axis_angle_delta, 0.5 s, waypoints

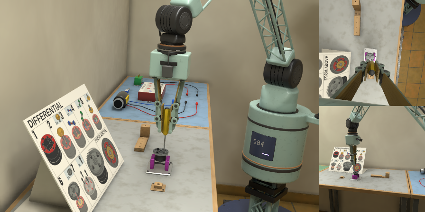R 859 -17 163, 0 0 -100, -50 87 1, 21. Base. Camera 1839 758 584, -74 -61 -28, -65 76 7

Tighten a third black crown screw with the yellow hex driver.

position: 0.0 0.0 0.4; rotation: -0.05 -0.05 -1.00 3.3; gripper: 0.0
base: 0.0 0.0 0.0
